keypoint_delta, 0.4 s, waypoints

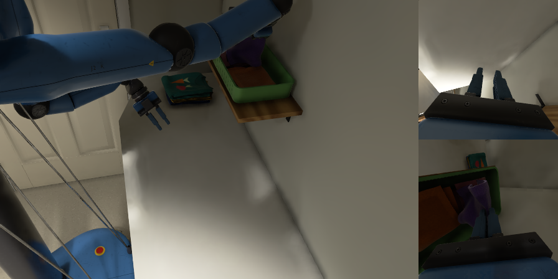R 157 443 951, -14 70 70, -21 -71 67, 8. L -118 799 890, 62 70 -35, 77 -46 44, 26. Base. Camera 1759, 5 70 72, 100 -7 0

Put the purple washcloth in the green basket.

R521532438509531450509547452 L500500500 B500500500
